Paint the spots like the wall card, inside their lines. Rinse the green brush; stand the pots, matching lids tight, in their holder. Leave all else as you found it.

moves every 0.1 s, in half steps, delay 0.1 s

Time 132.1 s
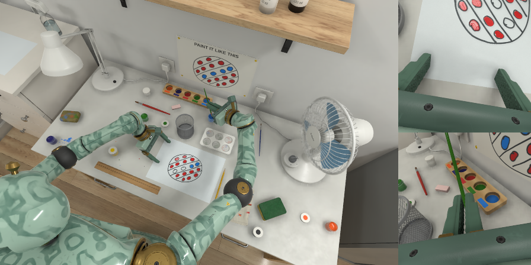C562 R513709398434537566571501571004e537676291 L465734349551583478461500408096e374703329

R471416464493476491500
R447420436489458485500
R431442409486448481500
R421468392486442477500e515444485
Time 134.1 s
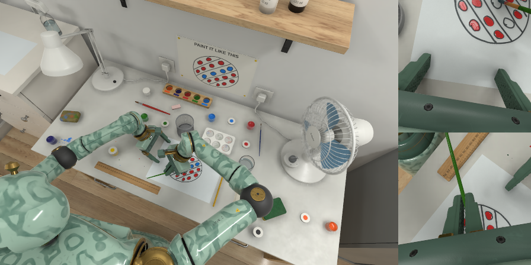C562 R470723320453584473450500587004e545661283 L465734349551583478461500408096e374703329

hold
L498510500
hold
hold
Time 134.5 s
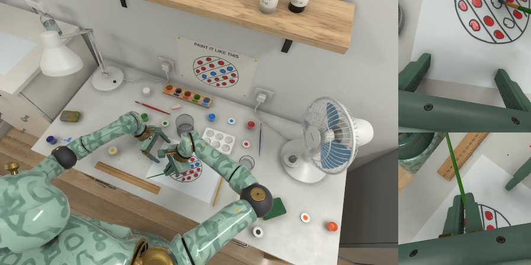C562 R470723320453584473450500587004e545661283 L465734349551583478461500408096e374703329

hold
hold
hold
hold
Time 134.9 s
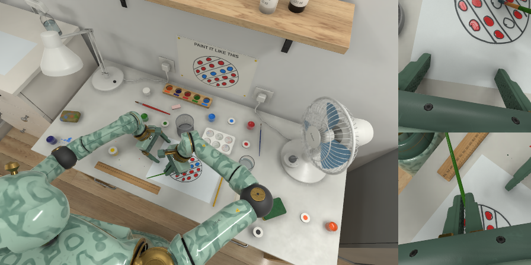C562 R470723320453584473450500587004e545661283 L465734349551583478461500408096e374703329

hold
hold
hold
hold
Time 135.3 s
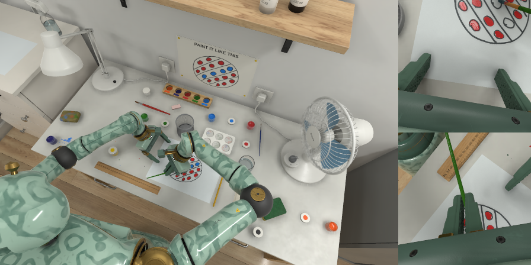C562 R470723320453584473450500587004e545661283 L465734349551583478461500408096e374703329

hold
hold
hold
hold
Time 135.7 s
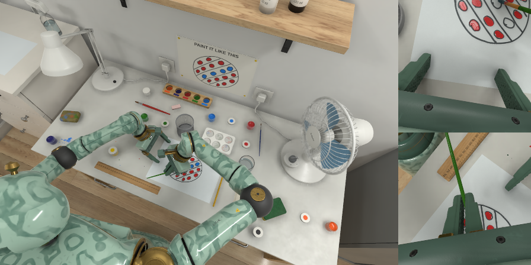C562 R470723320453584473450500587004e545661283 L465734349551583478461500408096e374703329

hold
R502508502
R504514502
R504508500
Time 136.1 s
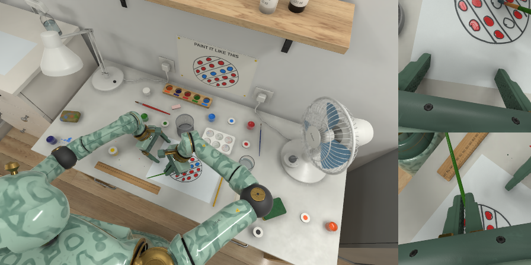C562 R471724320453584473450500587004e545662283 L465734349551583478461500408096e374703329

R504500498
R500498496
R496500496
R492500499
